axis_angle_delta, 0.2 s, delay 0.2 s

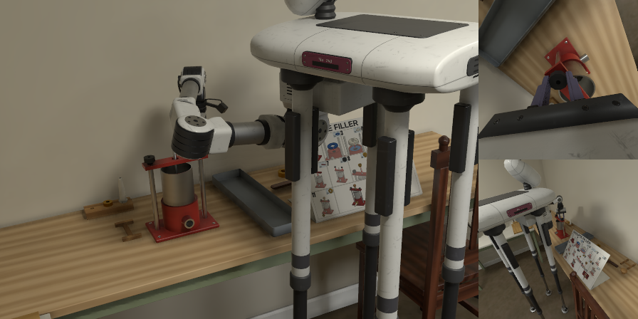R 564 131 255, 0 0 -100, -73 69 0, 31. Base. Camera -789 1124 894, 70 -60 -38, -66 -75 -5

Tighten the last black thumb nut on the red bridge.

position: 0.0 -0.2 0.0; rotation: 0.00 0.01 -1.00 51.6; gripper: 2.0
base: 0.0 0.0 0.0
